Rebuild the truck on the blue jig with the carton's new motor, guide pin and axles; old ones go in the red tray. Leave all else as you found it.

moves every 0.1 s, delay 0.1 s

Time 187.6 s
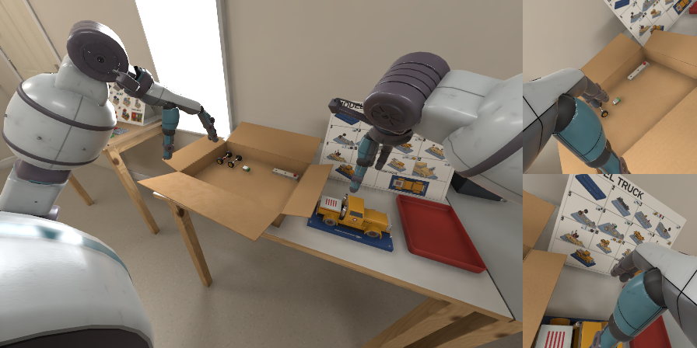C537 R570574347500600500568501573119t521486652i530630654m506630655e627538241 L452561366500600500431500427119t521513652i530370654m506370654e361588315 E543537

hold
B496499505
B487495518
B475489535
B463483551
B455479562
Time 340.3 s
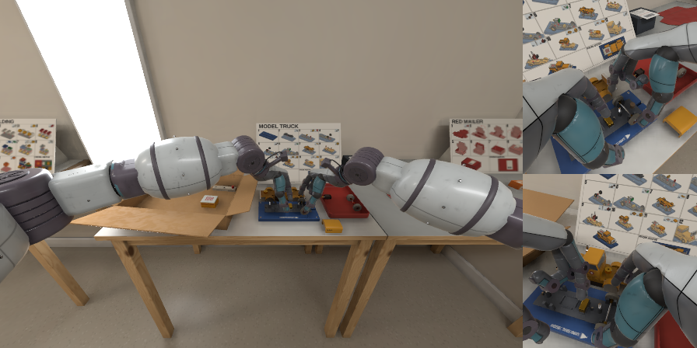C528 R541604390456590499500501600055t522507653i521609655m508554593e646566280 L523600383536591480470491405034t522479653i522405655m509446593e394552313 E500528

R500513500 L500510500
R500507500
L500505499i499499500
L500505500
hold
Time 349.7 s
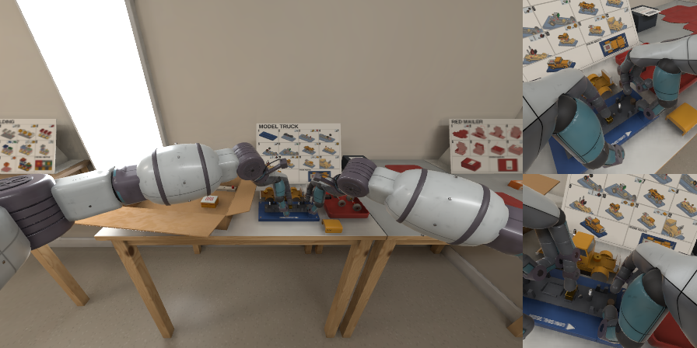C528 R546612390469595507509496600012t524535633i526581635m508554593e646568281 L523603383536591481471492405034t522479653i521405655m509446593e394555313 E500528

Li499497500
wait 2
Rt501502501i500497501
Rt501504501i501496501
Ri501495501
Ri501495500
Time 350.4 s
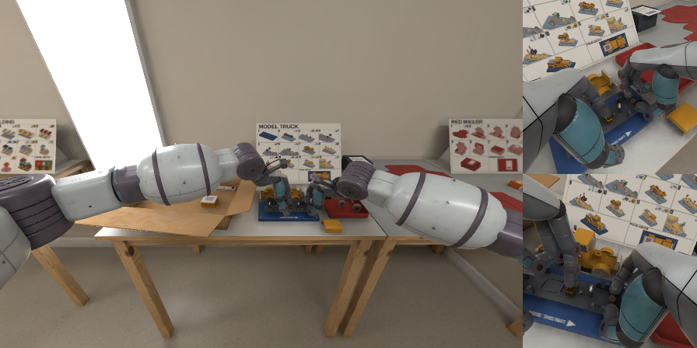C528 R546614390469595506508496600008t523538633i527578636m508554593e645568280 L523603383536591481471492405034t522479653i521404654m509446593e394555313 E500528

Ri500494499
Rt500502500i500494499
Rt501503500i500500499
Rt501504500i500501500
hold
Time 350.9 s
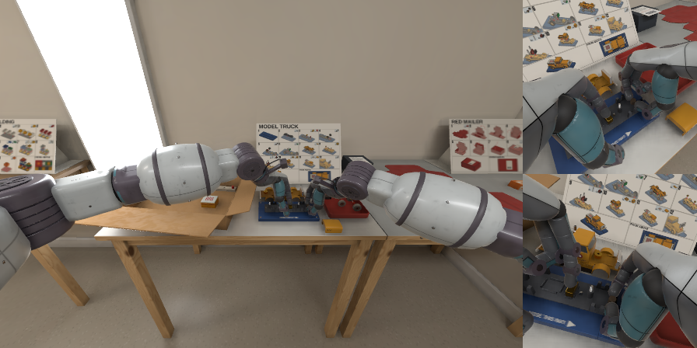C528 R546614390469595506509496600003t523541633i527573635m508554593e645568280 L523603383536591481471492405034t522479653i521405654m509446593e394555313 E500528

Rt501504500
Rt500504501 Li499498500
hold
Rt500499500i500498499m500500499
Rt501502498i501494497m500500497
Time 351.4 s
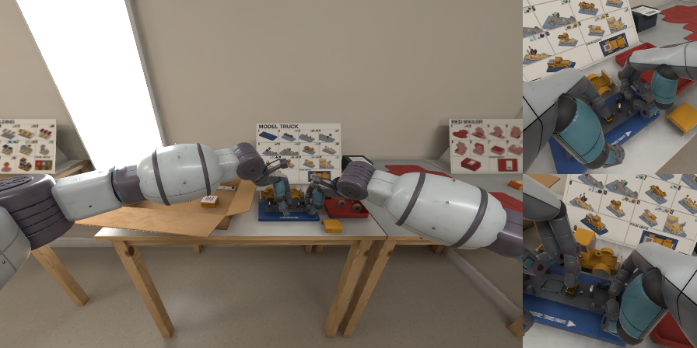C528 R546614390469595506509496600000t524545633i527575636m508554593e645568280 L523603383536591481471492405034t522479653i521405654m509446593e394555313 E500528

Rt502506496i502490495m500499496
Rt502507496m500500496
Rt501508497m500500496
R500501501i501492497m500500496
Rm500500496
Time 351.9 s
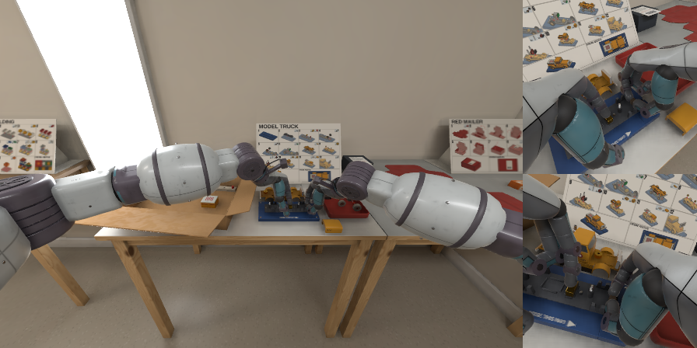C528 R546614390469595506509496600000t524545632i527572635m509554588e645568280 L523603383536591481471492405034t522479653i521405654m509446593e394555313 E500528

Rm500500496 Li499498501
hold
Rt502508496m500500496 L500506500
L500509500
R500501501m500500497
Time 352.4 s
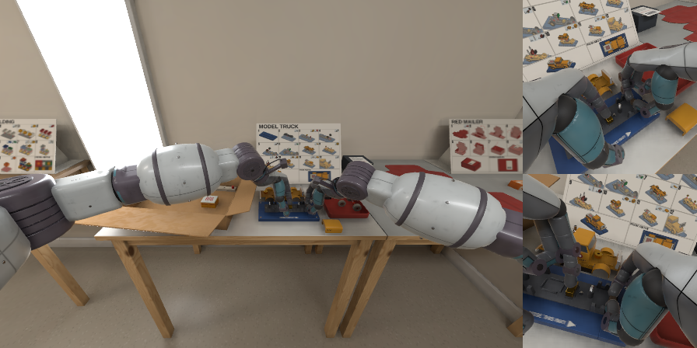C528 R546614390469595506509496600000t524545632i527572635m509554582e645568280 L523603384536591481471492405034t522479653i521405655m509446593e394555313 E500528

R500499501m500501498
R500497501
R500495501
R500495501 L500509499i499496500
R500496501
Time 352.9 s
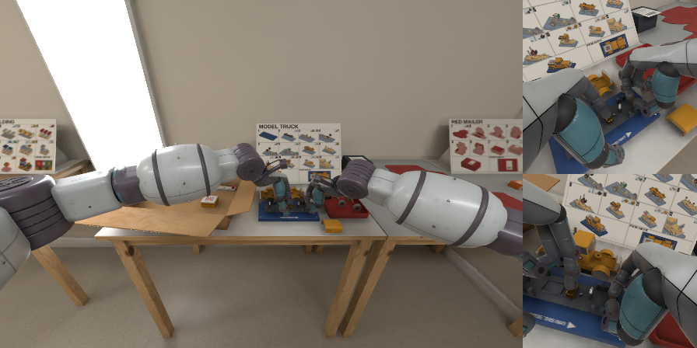C528 R546612390469595507509496600000t524545632i527572635m509555579e645568281 L523603384536591482471493405033t522479653i521406655m509446593e394555313 E500528

R500498501
Li499496500
hold
hold
R501494501 Lt500497500i500502500
R504487503e503489500 L500508500t500493500i501507500
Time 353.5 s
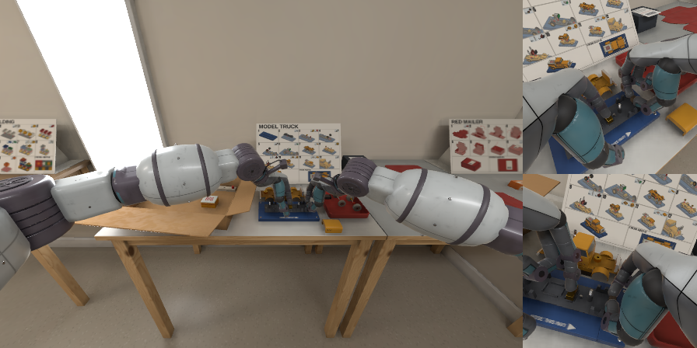C528 R546611390469595507509496600000t524545632i527572635m509555579e646568281 L523603384536591482471493405034t522479653i521405654m509446593e394555313 E500528

R514484507499499500500e505487498 L500502500t500490500i501510500
R526486512498497500500 L500493499t500489500i501511500
R538492517497496500500 L500475499t500490500i501510500e501483502
R545497519498496500500 L499458501t500499500i500501500
R538505515498497500500 L493454506500497501500t500491498i501509498m500500498
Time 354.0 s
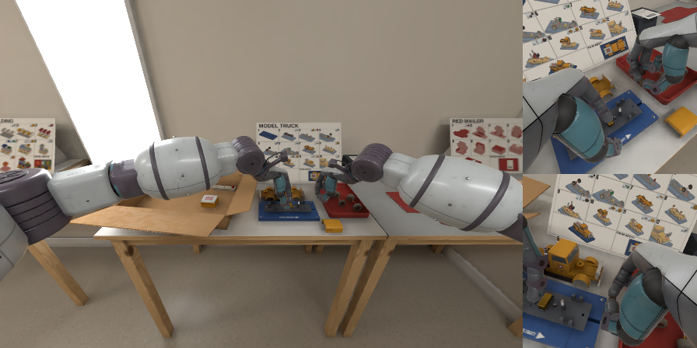C528 R558604395469595502504499600000t524545632i527572635m509555579e648562278 L523596383536591481471491405014t522466653i523418654m509446593e394552313 E500528

R526513511 L484461512500493502500t499500500i500501500m500500501
R513521506499499499500 L472475521501489503500t500497500i500502501m500500501e491481495
R504524502 L462488528502485503500t500503501i500497501e489485494
R500521500500500500500 L458496530502482503500t501491498i501508498m500500498e486490492
R500515500 L457500530502482503500t500499500i500501500m499500500e488493493
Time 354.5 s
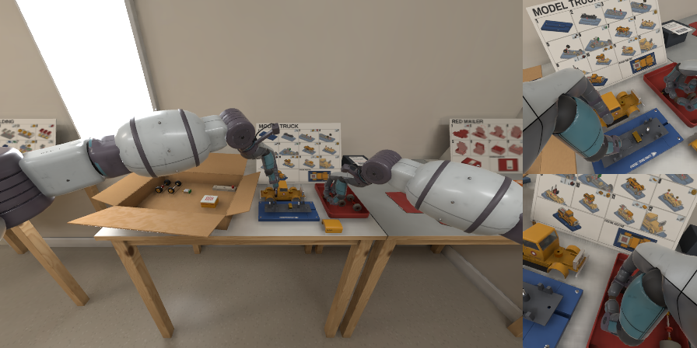C528 R568613399469595499501501600000t524545632i527572635m509555579e649564277 L509582393535593489490492401011t522464653i523419655m509446593e390542311 E500528

R500507500 L457500531502482504500t500495499i500504499m500500499e492493495
L458500532502482504500t500491498i501509498m500500497e495495497
L458500532503482504500t500501500i500499500m500500501e498495499
L458501532503481505500t500497499i500503499m500500499e499495499
L458500532503481505500t500508502i499493502m500500503e501494500
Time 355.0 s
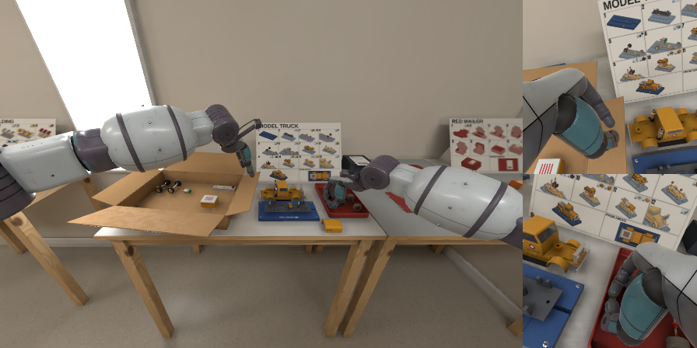C528 R568616399469595500502501600000t524545632i527572635m509555579e649566276 L486581410531595504524496403000t522456652i524427653m509446591e386539309 E500528

L459502531502482504500m500500501e502497501
L462509529502484504500t499505502e505500503
L468518524502486504500e506505504
L480530515502491503500e504511503
L491539506501496501500e500517501
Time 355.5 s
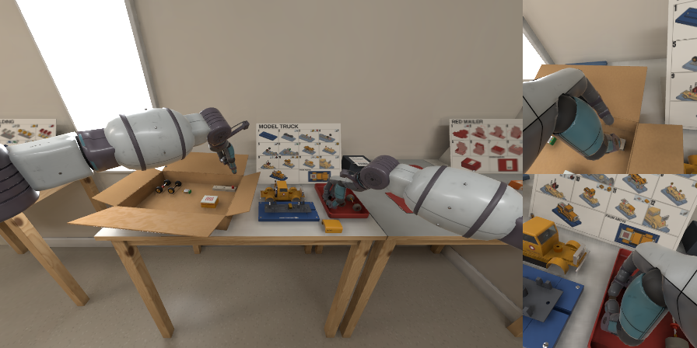C528 R568616399469595500502501600000t524545632i527572635m509555579e649566276 L466586425523596515551501414009t521463654i524422655m509446593e387538310 E500528

L498534502e500515501
L500522501
L501510500
hold
hold
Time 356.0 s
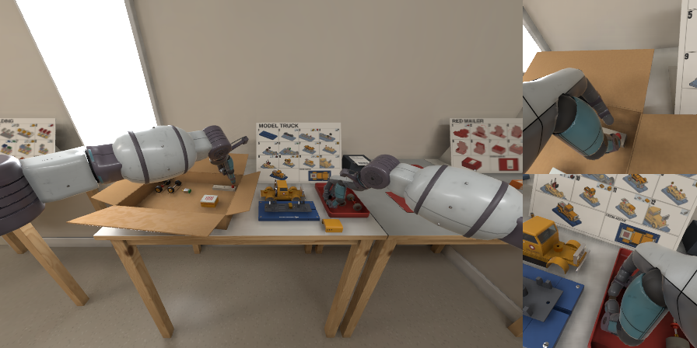C528 R568615398469595500502501600000t524545632i527572635m509555579e649566276 L465598426522596516552502415009t521463654i524422655m509446593e387544310 E500528

hold
R500500500t501506497i501494497
R500499500t500502499i500498499
Rt500499500i500501500
hold
Rt500499500i500501500
R500499500t500499500i500501500
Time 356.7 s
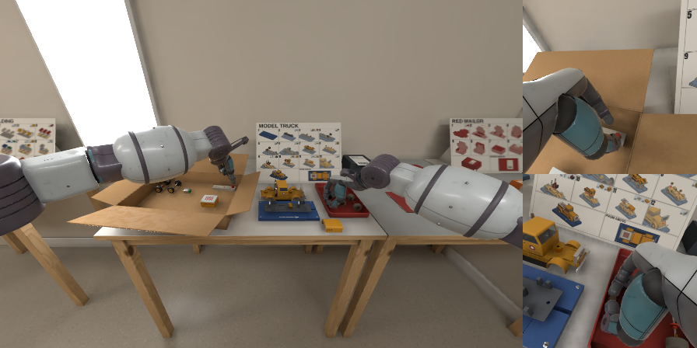C528 R568615398469595500502501600000t524544633i527573635m509555579e649565276 L465598426522596516552502415009t521463654i524422655m509446593e387544310 E500528

R500494500t500497500i499503500e501494500
R501487500t500493501i499507500m500499504
R503478500498499502500i499505500m500500507
R505475498496498504500m500500507
R509478497493496507500m500500508
